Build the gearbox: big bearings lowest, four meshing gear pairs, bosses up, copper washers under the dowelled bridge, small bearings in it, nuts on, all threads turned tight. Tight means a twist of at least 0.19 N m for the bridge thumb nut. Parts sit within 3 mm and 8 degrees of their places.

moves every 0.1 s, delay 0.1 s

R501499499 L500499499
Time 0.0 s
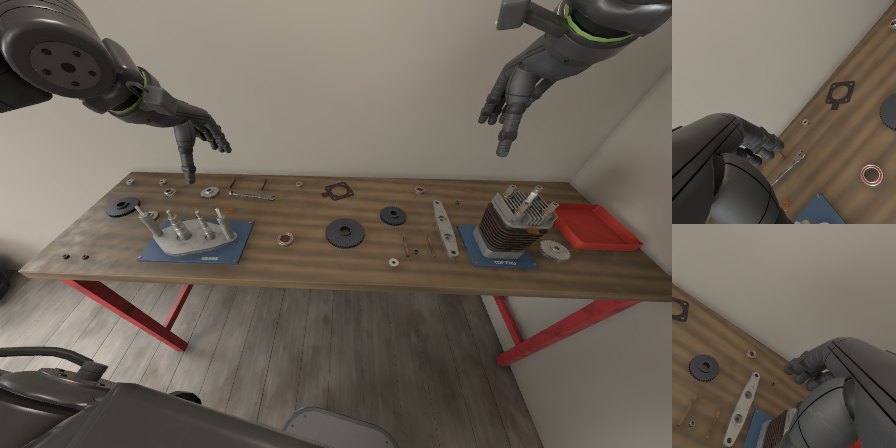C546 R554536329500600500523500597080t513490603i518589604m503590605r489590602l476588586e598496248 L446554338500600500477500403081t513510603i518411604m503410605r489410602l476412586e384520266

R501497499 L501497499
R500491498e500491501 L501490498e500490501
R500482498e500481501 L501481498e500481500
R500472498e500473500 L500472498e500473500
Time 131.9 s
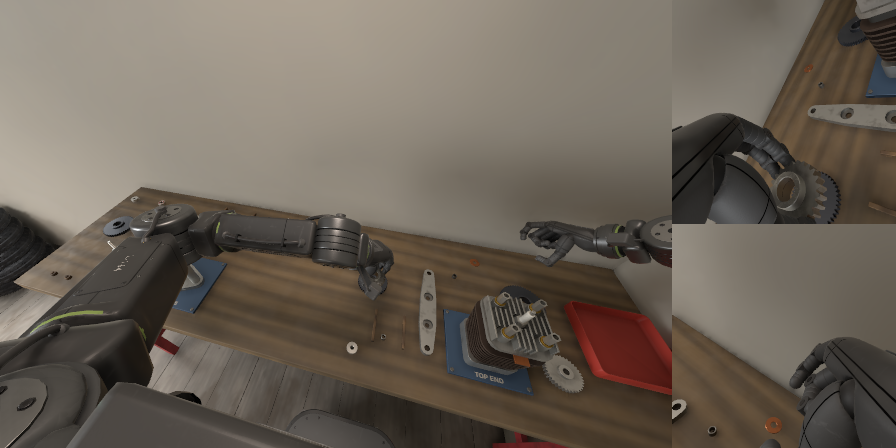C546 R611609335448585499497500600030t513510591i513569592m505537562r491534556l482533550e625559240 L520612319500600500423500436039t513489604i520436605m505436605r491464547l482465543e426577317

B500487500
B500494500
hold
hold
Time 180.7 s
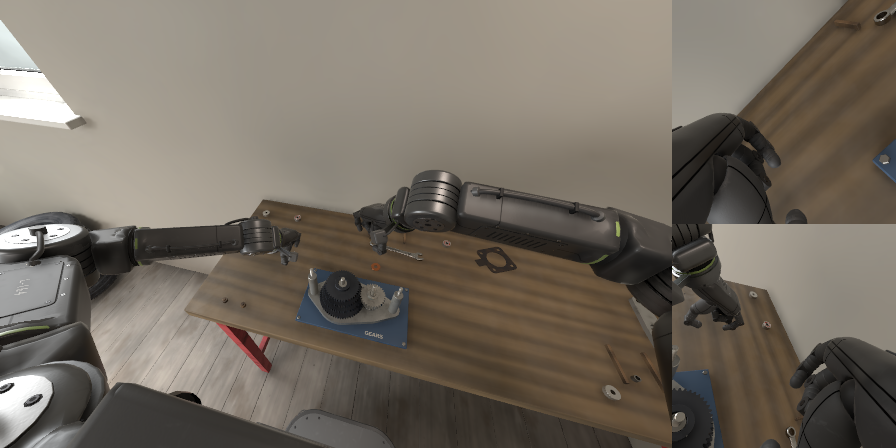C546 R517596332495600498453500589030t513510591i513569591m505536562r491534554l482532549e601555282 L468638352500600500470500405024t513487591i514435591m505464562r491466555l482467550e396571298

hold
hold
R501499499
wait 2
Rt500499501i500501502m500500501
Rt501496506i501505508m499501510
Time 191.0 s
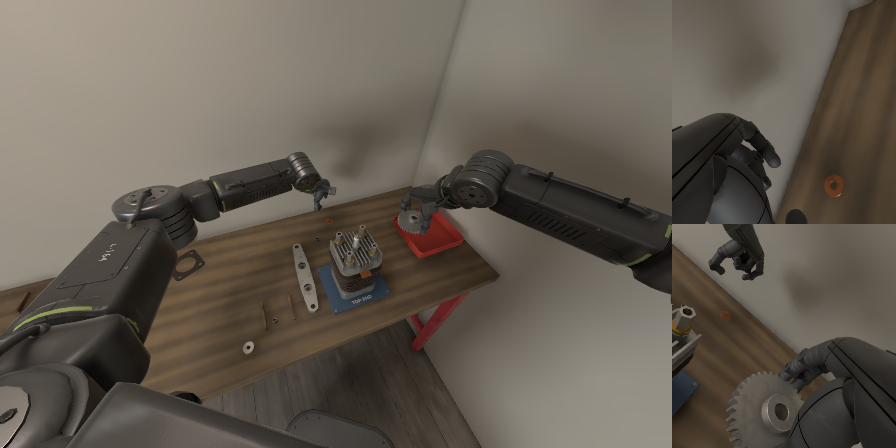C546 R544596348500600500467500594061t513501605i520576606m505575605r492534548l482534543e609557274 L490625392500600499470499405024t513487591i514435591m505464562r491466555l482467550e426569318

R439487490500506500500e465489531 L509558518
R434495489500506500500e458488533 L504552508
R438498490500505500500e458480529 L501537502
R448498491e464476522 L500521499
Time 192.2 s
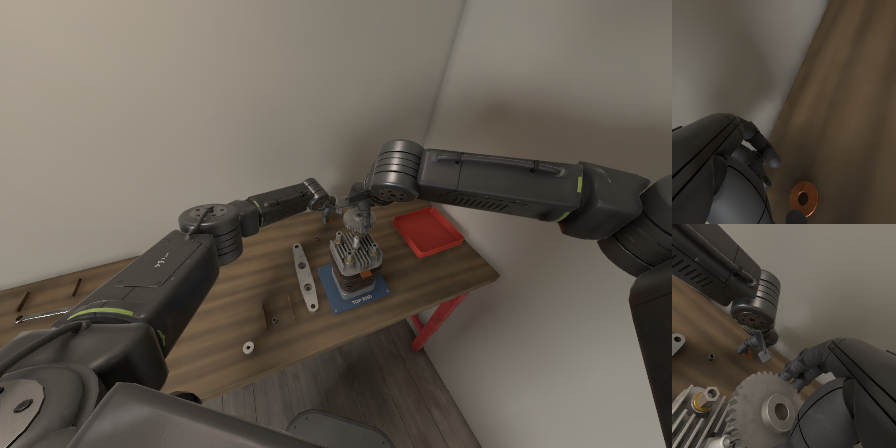C547 R513591343500600499476500597061t513502605i520576606m505575605r492534548l482534543e588544289 L493647399500600500471500404024t513487591i514435591m505464562r491466555l482467550e445579318

hold
R500499498 L500498497
hold
hold
hold
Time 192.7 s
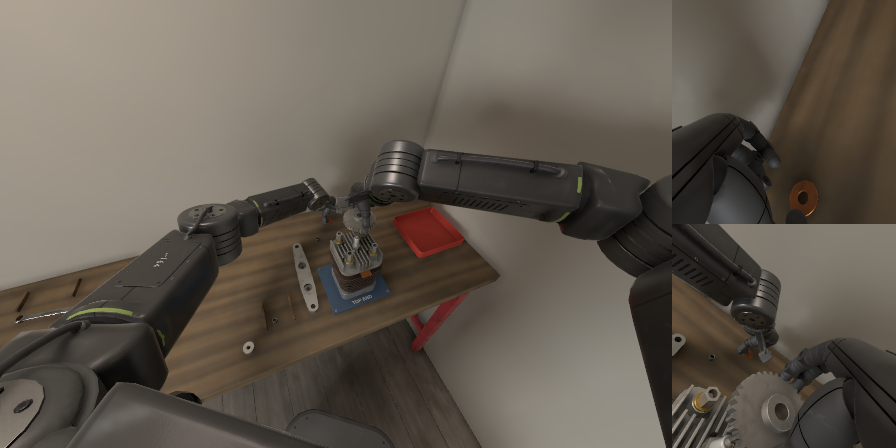C547 R513591343500600500476500597061t513502605i520576606m505575605r492534548l482534543e588544289 L493646399500600500471500404024t513487591i514435591m505464562r491466555l482467550e444579318

L499505498
R500498499 L499511498
L499515498
L500514498t500497500i500503500
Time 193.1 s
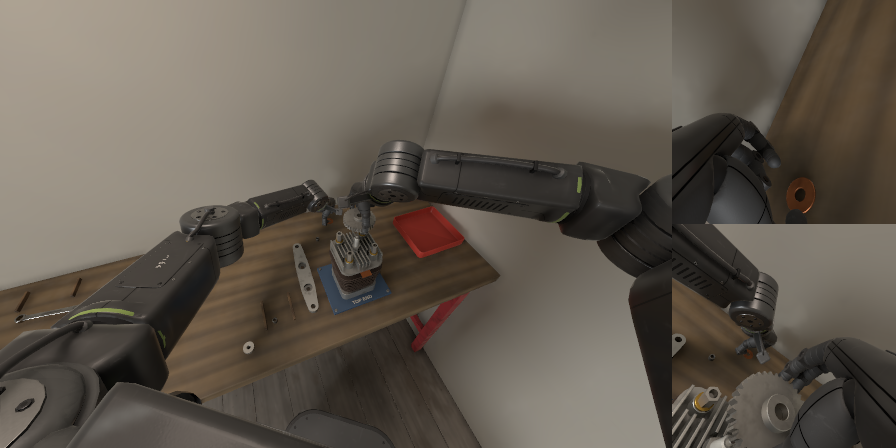C546 R513591343500600499476500597061t513502605i520576606m505575605r492534548l482534543e588544290 L493649399500600500471500404024t513487591i514435591m505464562r491466555l482467550e445580318

L500509498t500495500i500505500
L500505498
Li500505500
Li500505500
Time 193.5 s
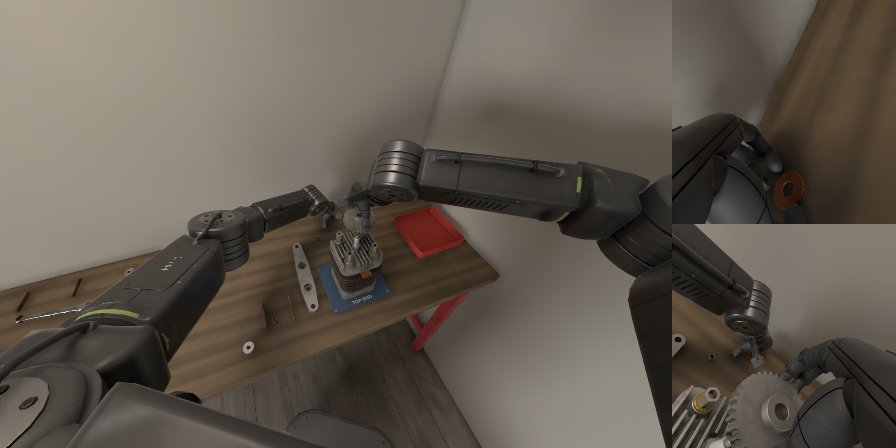C547 R513591343500600500476500597061t513502605i520576606m505575605r492534548l482534543e588544290 L493652399500600500471500404018t513482591i514440591m505464562r491466555l482467550e447582317

Lt501499500
Lt501497500i501505501
Lt501496500i501505501
Lt500496500
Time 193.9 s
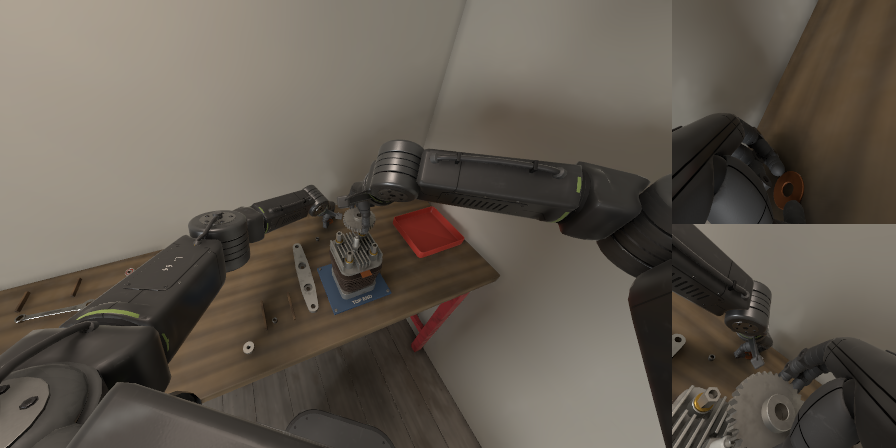C546 R513591343500600500476500597061t513502605i520576606m505575605r492534548l482534543e588544290 L493652399500600500471500404013t514480591i515445592m505464562r491466555l482467550e448582317

L500500497t500499499i500502499
Lt500496498i501504497m500500498r500500498l501500498
Lm500500497
Lt500495498i501506498r500500498
L500495498m500500497r500500498l500500498
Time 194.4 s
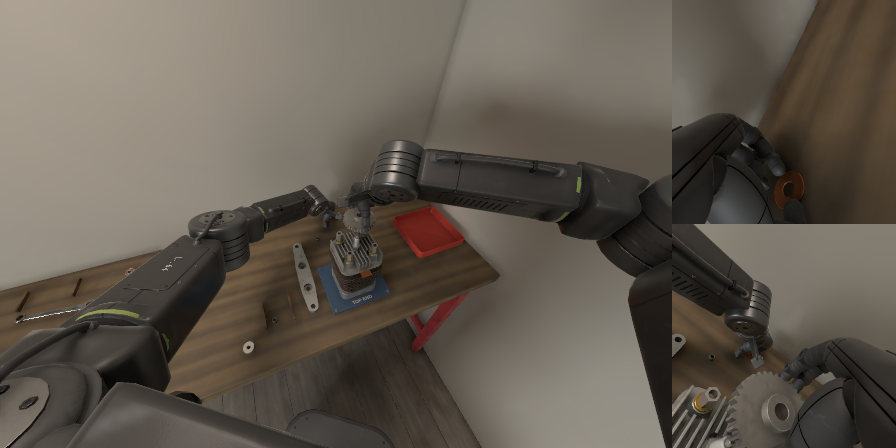C546 R513591344500600500476500597061t513502605i520576606m505575605r492534548l482534543e588544290 L493652399500600500471500404013t514479591i515444592m505464561r492466554l482467549e447582317

L500487498
L498475494500503500500m500500497r500500498l500500498
L495461486500510500500
L491455477500516500500m500500498r500500498l501499498
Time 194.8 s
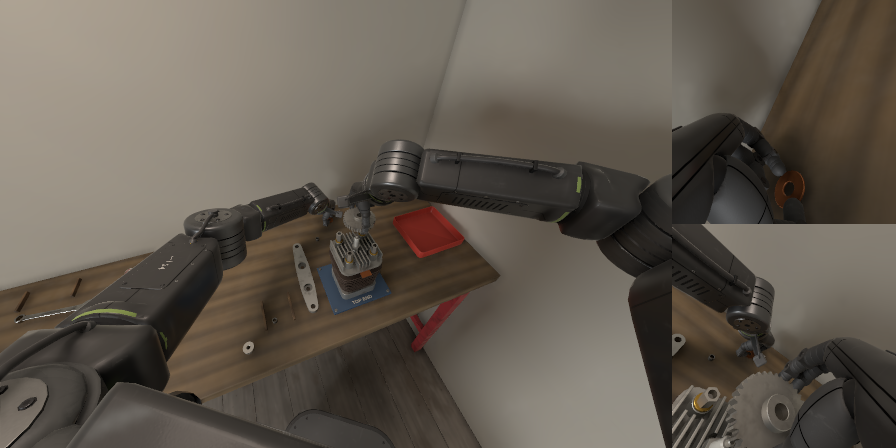C547 R513591343500600499476501597061t513502605i520576606m505575605r492534548l482534543e588544289 L493649399500600500470500405013t515479591i515444592m505464557r492466552l482467547e445580318

L488456469500521500500
L486462463500523500500
L485468460499524500500m500499499r500499499l500499499e453482489
L485472458499524500500e456482487
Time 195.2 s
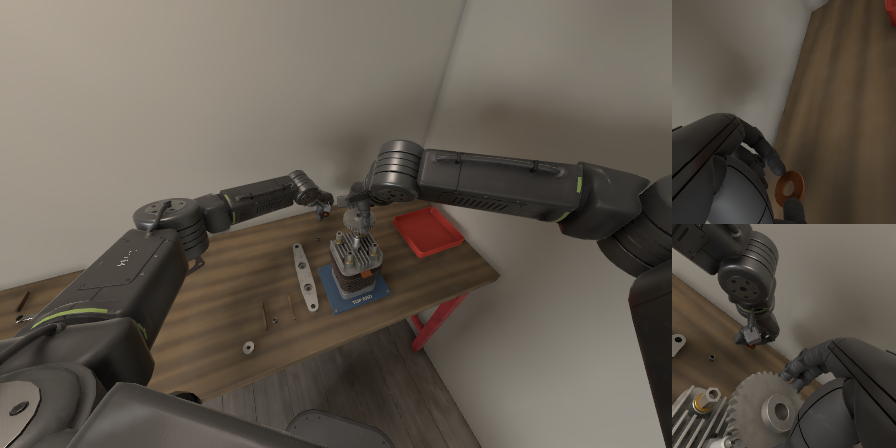C546 R513591343500600500476500597061t513502605i520576606m505575605r492534548l482534543e588544290 L490635390500600501451501413012t515479591i515444592m505464556r492466550l483466545e428574317

Rt499519499m501490499r500501499l500501499 L485475458499523500500
L484477456499523500500
L483477454499523500500m500500499r500499499
L484478455499521500500
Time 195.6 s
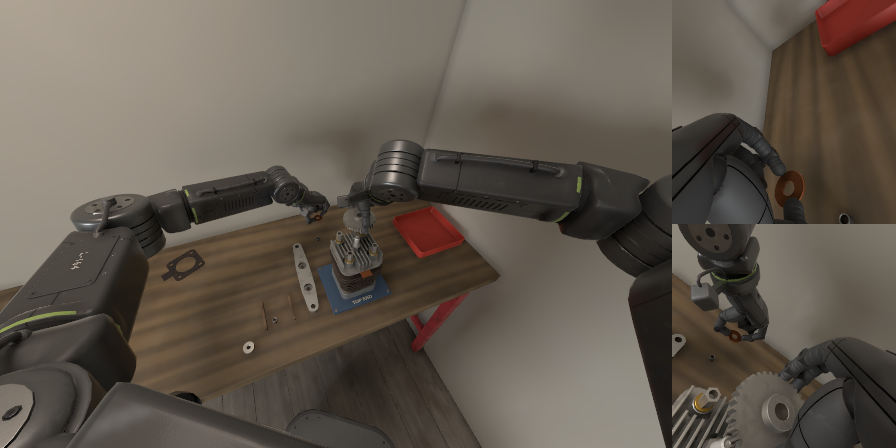C547 R513591343500600499476501597061t512502605i520576606m505575605r492535547l482535543e588544290 L485627377500600501430500429013t515479591i515444592m505463555r492465549l482465544e413569312

L486481459499518500500
L490487470499512500500
Rt502519500r499501500 L495493482499507500500
L498497492
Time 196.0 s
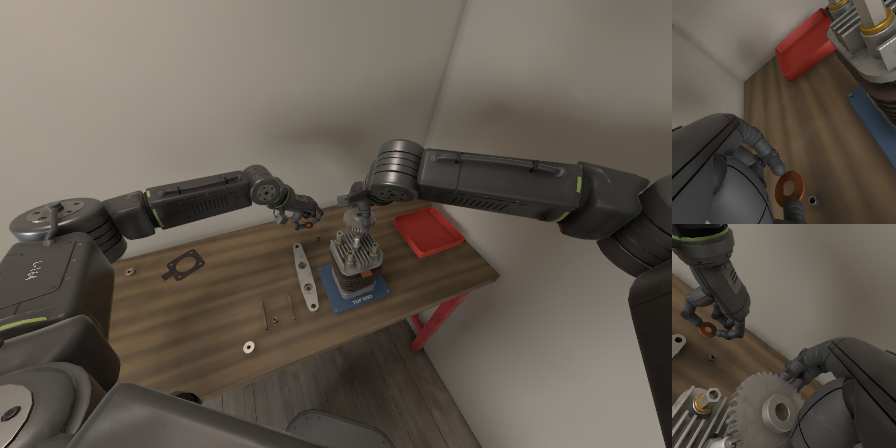C546 R513591344500600499476500597061t511502605i520575606m505575605r492535547l482535542e589544290 L480621364500600501416500445013t515479591i515444592m505463554r492465548l482465544e403566305

hold
hold
hold
hold
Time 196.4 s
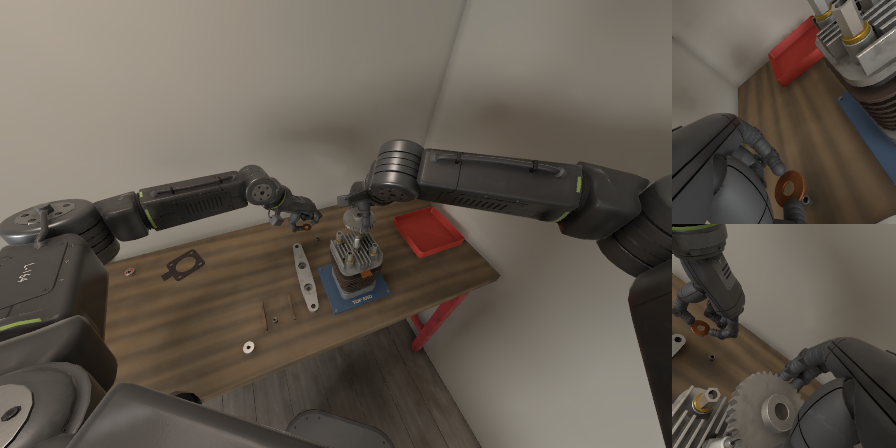C546 R513591344500600499476501597061t512501605i520575606m505575605r491536547l482535542e589544290 L479620362500600500415500447013t515479591i515444592m505463554r492465548l482465544e402565304

hold
L501499499
L502499499
hold
hold
L501499499
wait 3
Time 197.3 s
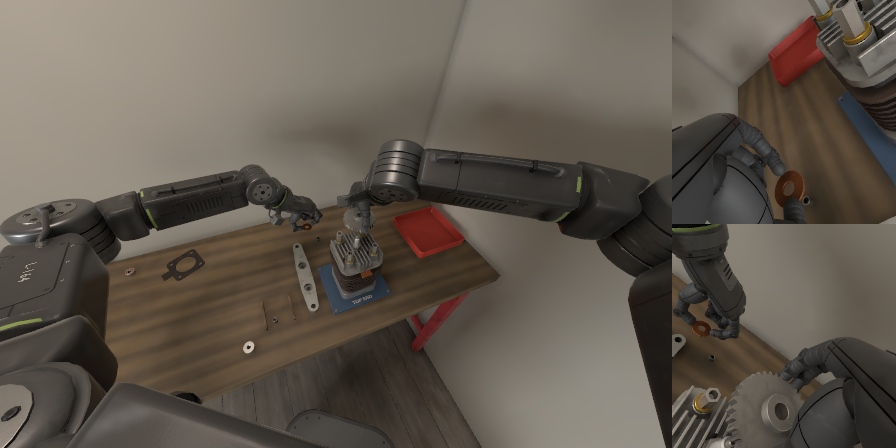C546 R513591344500600500476500597061t512501605i520575606m505575605r491536547l482535542e588544290 L479620362500600500415500447013t515479591i515444592m505463554r492465548l482465544e402565305

B498504503
B495511508
L499499498 B492519514
B489526520
